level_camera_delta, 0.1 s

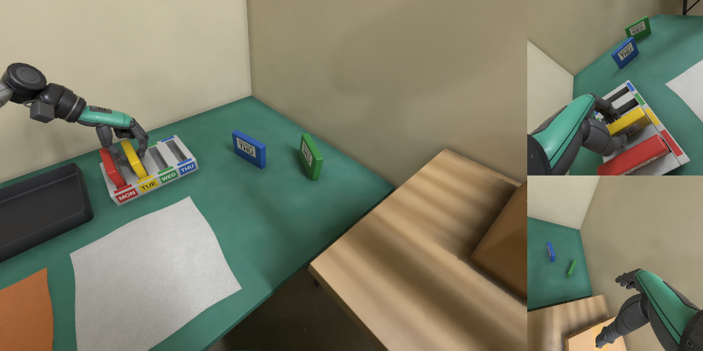R 265 -32 183, 0 100 0, 10 0 100, 96, tips 15 -12 123, 21 106 124, 4 106 125, -13 107 122, -28 104 102. L -342 357 428, 4 100 -9, -81 -2 -59, 24, tips 17 -25 125, 24 -64 126, 6 -64 125, -10 -42 56, -22 -42 51. Base. Head 6 38. Camera 1280, -1 72 69, 100 1 0

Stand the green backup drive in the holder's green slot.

R500500500 L502465500500500500508t498502500i500495500m500495500r500502506l500501504 B500500500 E500499
